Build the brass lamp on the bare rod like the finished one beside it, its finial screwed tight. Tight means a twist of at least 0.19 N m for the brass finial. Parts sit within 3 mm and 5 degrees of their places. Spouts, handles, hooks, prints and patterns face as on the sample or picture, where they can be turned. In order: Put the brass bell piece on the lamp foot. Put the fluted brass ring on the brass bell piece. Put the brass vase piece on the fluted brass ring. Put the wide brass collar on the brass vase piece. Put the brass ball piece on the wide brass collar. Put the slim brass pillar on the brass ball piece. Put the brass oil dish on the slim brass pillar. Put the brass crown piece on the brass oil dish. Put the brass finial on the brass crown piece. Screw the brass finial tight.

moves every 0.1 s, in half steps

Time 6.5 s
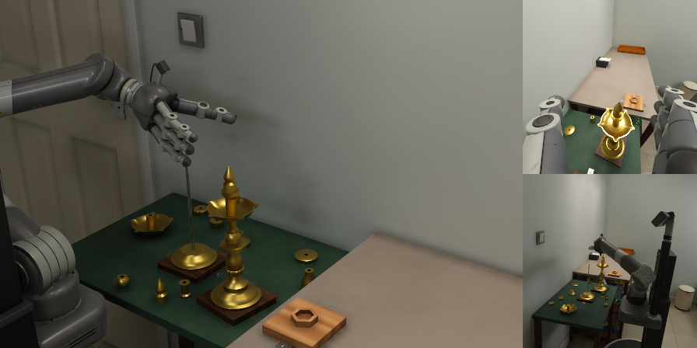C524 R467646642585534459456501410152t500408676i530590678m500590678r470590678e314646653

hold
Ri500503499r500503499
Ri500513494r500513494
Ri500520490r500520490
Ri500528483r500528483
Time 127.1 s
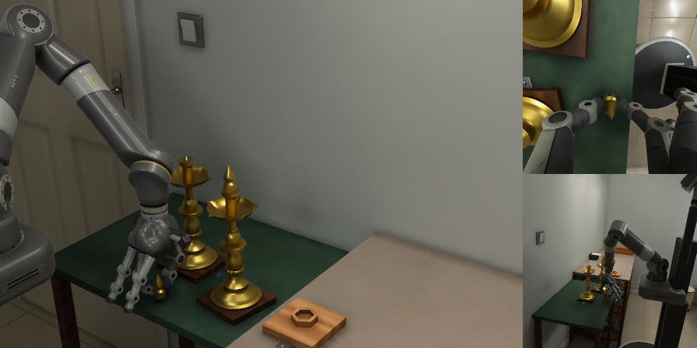C524 R434734635497600497434496425018t500479676i530611668m500520678r470612667e373596663

R486440505500476500500i500495503m500482494r500503498
R481428506500468500500t500512496i500496503m500481493
R477424508499466502500t500513495i500496502m500480492r500499501
R476418510499466502500e433452456
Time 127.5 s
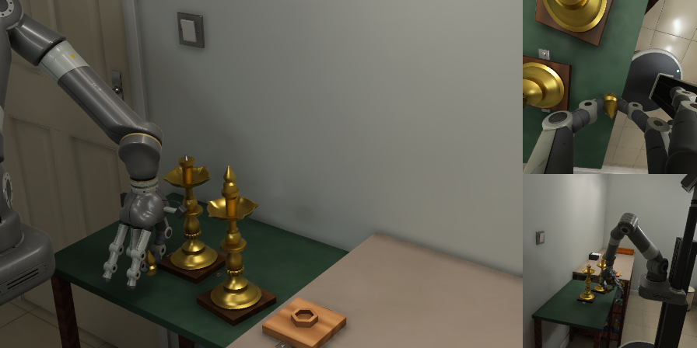C524 R430718637498600496453496412017t500479676i530605671m500519678r470614666e361584655

R477414511500464500500t500514495i500496502m500478491r500498501
R478408514500464500500t500515494i500497502m500477490r500498501
R483404517499464502500t500516494i500497502m500476490r500497502
R490404520499464502500i500497502m500475489r500494504
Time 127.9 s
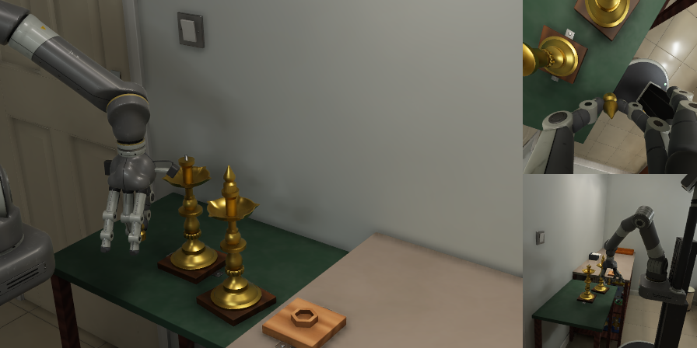C524 R426697640499600496479496402017t500479676i530602673m500519678r470611668e347573641

R497408525500464500500t500517493i500496502m500474488r500493504
R506416529500464500500
R513424529497464500500t500518493i500496502m500472487r500495503
R519434531497464500500i500497502r500494503
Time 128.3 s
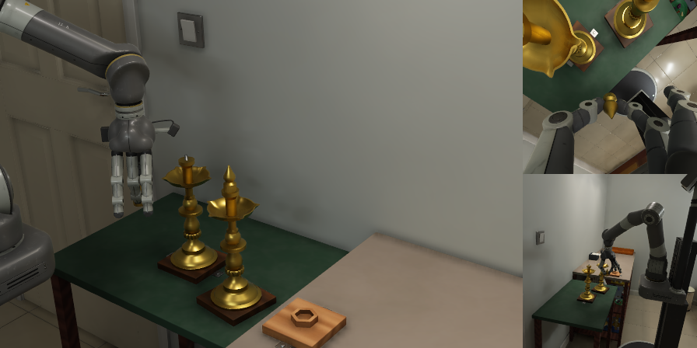C524 R427679646501600495507495400016t500480675i530598675m500519678r470604672e340568631

R522440534500464500500
R525448533502464501500
R528454533500464500500i500498500r500496502
R531460535500466500500
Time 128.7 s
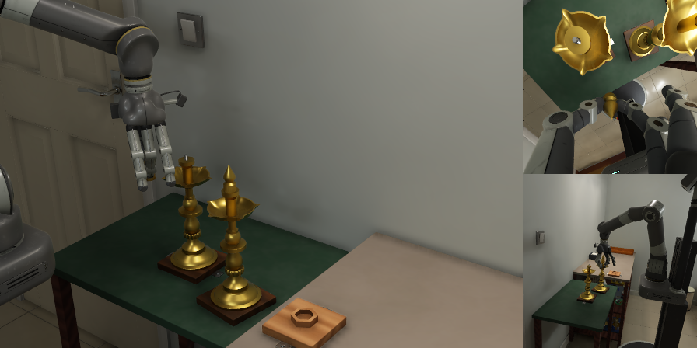C524 R433668653502600495534495406016t500480675i530595676m500519678r470598675e343565627

R531466535500466500500
R532470534500464500500r500497501
R532472534500464500500
R534476535502464501500
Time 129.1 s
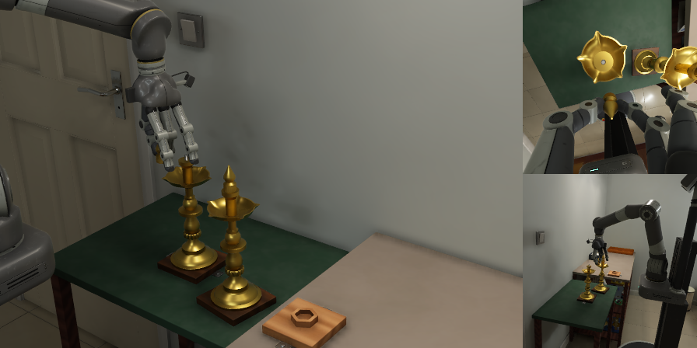C524 R440662661503600496559495419016t500480675i530595676m500519678r470594676e351564627

R534480535502466501500
R535484533500466500500
R532486534501464498500
R532490531501466498500
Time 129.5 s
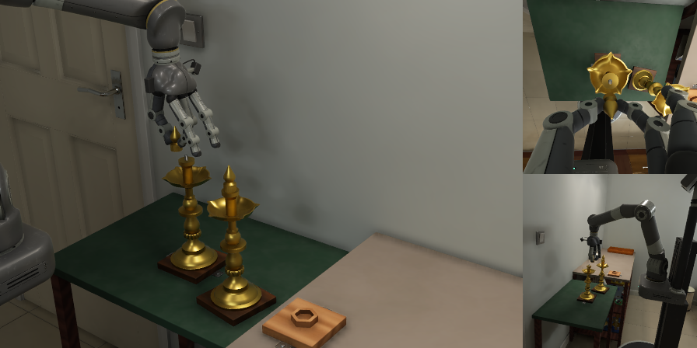C524 R448658669503600497579495439016t500480675i530595676m500519678r470594676e358565630

R530494527500470500500
R520498520502480501500
R512500511503488500500
R505500504
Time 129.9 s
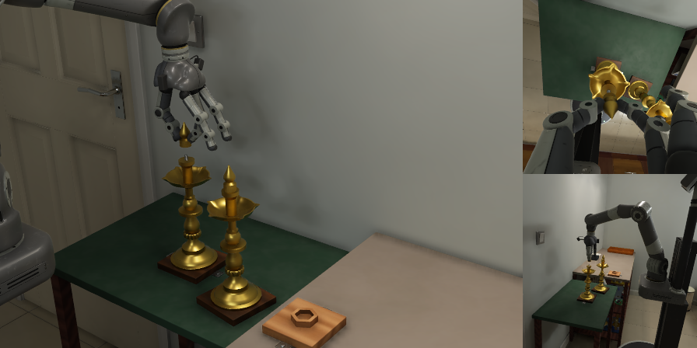C524 R452658672503600498587496450016t500480675i530595676m500519678r470594676e363566633

hold
R502498501500500500500
R500498500
hold
hold
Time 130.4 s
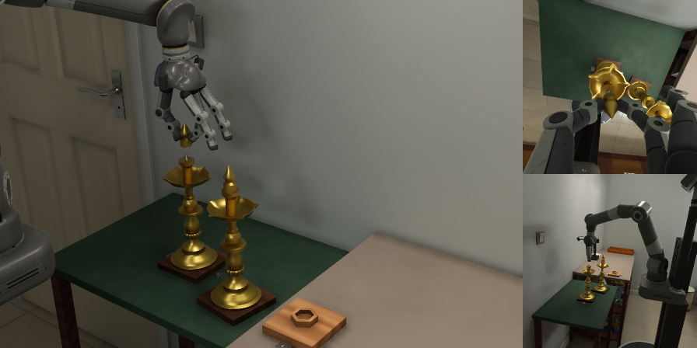C524 R452658673503600498587496450016t500480675i530595676m500519678r470594676e363566633

R499508502
R497518500500500497500
R497524500
R497524500
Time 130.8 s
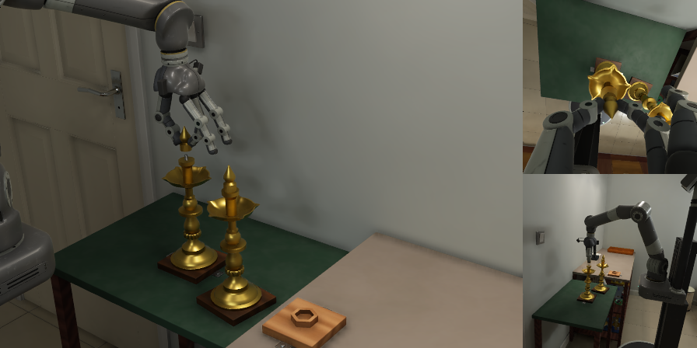C524 R452662673505600498587495450016t500480675i530595676m500519678r470594676e362567634

R500520500
R500516500
R498512499
R500510500
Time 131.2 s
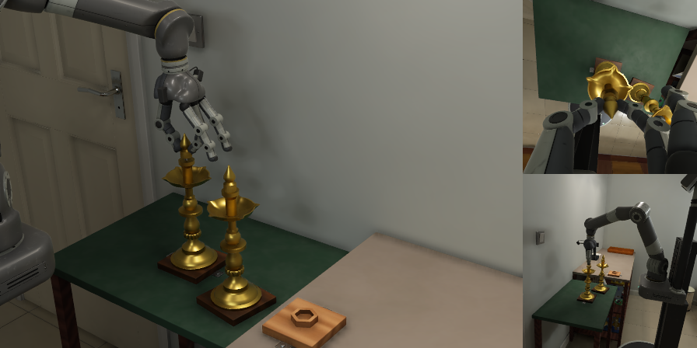C524 R452666673505600498587495450016t500480675i530595676m500519678r470594676e362568636

hold
hold
hold
R502500501500520500500e494510515
